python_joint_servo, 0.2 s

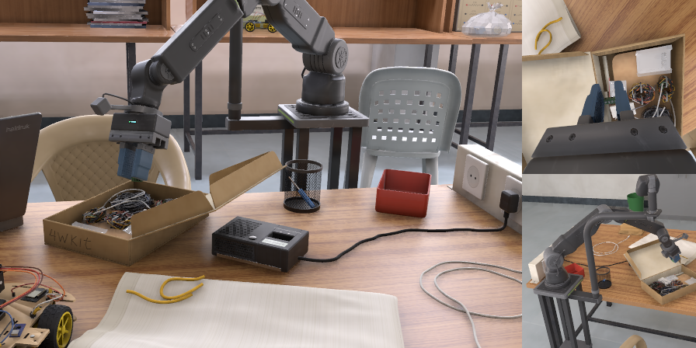R joints 49 54 68 19 33 155, 400 -487 892, 41 -21 -89, -60 -79 -10, 20. Camera 1523 -514 1249, -93 22 -31, 22 98 3
arm.servo_j([0.862, 0.942, 1.195, 0.334, 0.583, 2.709])
arm.gripper.move(0.020)

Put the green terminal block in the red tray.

arm.servo_j([0.849, 0.773, 1.379, 0.453, 0.571, 2.685])
arm.gripper.move(0.014)
